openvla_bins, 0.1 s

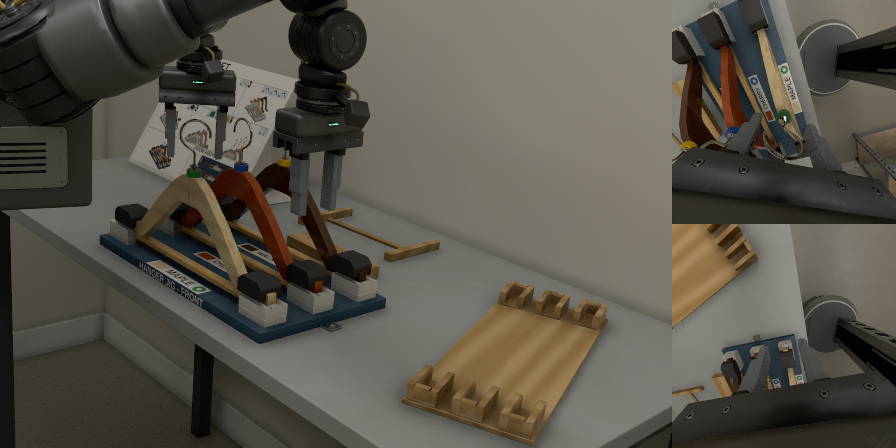R -28 -27 1115, -9 95 30, -73 15 -67, 40. L -214 -113 1329, -9 95 31, -98 -3 -18, 60. Base. Camera 1359, 9 -95 -30

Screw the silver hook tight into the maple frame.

128 128 128 128 128 128 92 128 128 128 132 88 115 139 128 128 128
